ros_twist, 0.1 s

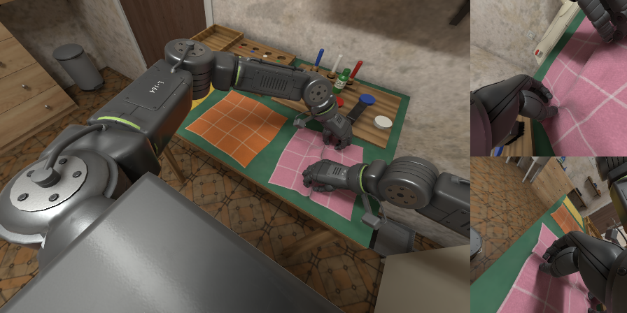R 395 -18 815, 10 7 -99, 0 100 7, 8, tips 15 31 105, 17 52 105, 3 52 105, -10 53 103, -23 55 92. L 561 -6 815, 21 -6 -98, 0 100 -6, 17, tips 14 -32 105, 17 -62 105, 4 -62 106, -11 -62 102, -24 -64 91. Base. Head 34 57. Camera 112 39 1279, 44 31 -84, 57 -82 0

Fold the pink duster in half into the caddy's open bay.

right_twist: {linear: {x: 0.000, y: 0.000, z: 0.000}, angular: {x: 0.00, y: 0.00, z: 0.00}}
right_gripper: {position: 0.008}
right_thumb: {thumb_x: 0.000, thumb_y: 0.000, thumb_z: 0.000}
right_index: {index_x: 0.000, index_y: 0.000, index_z: 0.000}
right_middle: {middle_x: 0.000, middle_y: 0.000, middle_z: 0.000}
right_ring: {ring_x: 0.000, ring_y: 0.000, ring_z: 0.000}
right_little: {little_x: 0.000, little_y: 0.000, little_z: 0.000}
left_twist: {linear: {x: 0.000, y: 0.000, z: 0.000}, angular: {x: 0.00, y: 0.00, z: 0.00}}
left_gripper: {position: 0.018}
left_thumb: {thumb_x: 0.000, thumb_y: 0.000, thumb_z: 0.000}
left_index: {index_x: 0.000, index_y: 0.000, index_z: 0.000}
left_middle: {middle_x: 0.000, middle_y: 0.000, middle_z: 0.000}
left_ring: {ring_x: 0.000, ring_y: 0.000, ring_z: 0.000}
left_little: {little_x: 0.000, little_y: 0.000, little_z: 0.000}
cmd_vel: {linear: {x: 0.000, y: 0.000}, angular: {z: 0.00}}
head: {pan: 0.00, tilt: 0.00}
